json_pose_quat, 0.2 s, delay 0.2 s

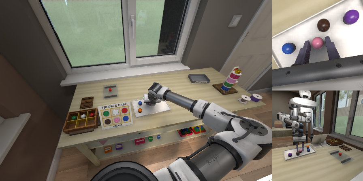R 709 -252 785, 38 -9 -92, -23 -97 0, 36. Base. Camera 250 -22 1371, 71 -19 -68, -26 -97 0
{"arm": {"position": [0.709, -0.252, 0.785], "rotation": [0.024, 0.973, -0.115, 0.199], "gripper": 0.036}, "base": [0.000, 0.000, 0.000]}

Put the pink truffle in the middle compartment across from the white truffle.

{"arm": {"gripper": 0.028}}
